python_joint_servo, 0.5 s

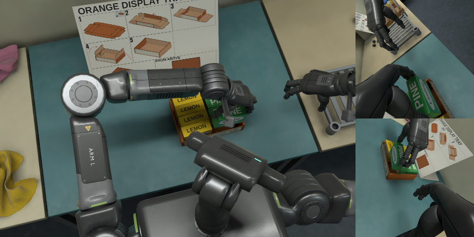R joints 147 108 -118 123 107 -81 -29, 328 -385 917, 0 1 -100, 65 76 0, 88, tips 15 -5 124, 24 99 125, 6 98 125, -10 40 66, -22 39 59. L joints 117 0 -99 98 103 -51 9, 349 -171 905, 0 15 -99, -4 99 15, 85, tips 15 3 125, 24 -97 125, 7 -97 125, -10 -42 56, -22 -42 51. Torso joints 192. Base. Camera -30 90 1939, 36 -9 -93, -24 -97 1
right.servo_j([2.567, 1.893, -2.053, 2.150, 1.875, -1.419, -0.508])
right.gripper.move(0.088)
right.move_thumb(0.015, -0.005, 0.124)
right.move_index(0.024, 0.099, 0.125)
right.move_middle(0.006, 0.098, 0.125)
right.move_ring(-0.010, 0.040, 0.066)
right.move_little(-0.022, 0.039, 0.059)
left.servo_j([2.040, 0.006, -1.722, 1.711, 1.792, -0.896, 0.150])
left.gripper.move(0.085)
left.move_thumb(0.015, 0.003, 0.125)
left.move_index(0.024, -0.097, 0.125)
left.move_middle(0.007, -0.097, 0.125)
left.move_ring(-0.010, -0.042, 0.056)
left.move_little(-0.022, -0.042, 0.051)
torso.move(0.192)
base.move(0.000, 0.000, 0.000)

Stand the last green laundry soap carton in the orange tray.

right.servo_j([2.566, 1.893, -2.053, 2.150, 1.875, -1.419, -0.508])
right.move_thumb(0.015, -0.004, 0.124)
right.move_ring(-0.010, 0.041, 0.066)
right.move_little(-0.021, 0.039, 0.060)
left.servo_j([1.976, -0.014, -1.824, 1.724, 1.681, -0.797, 0.188])
left.gripper.move(0.071)
left.move_thumb(0.016, -0.015, 0.126)
left.move_index(0.023, -0.089, 0.127)
left.move_middle(0.007, -0.087, 0.125)
left.move_ring(-0.010, -0.042, 0.057)
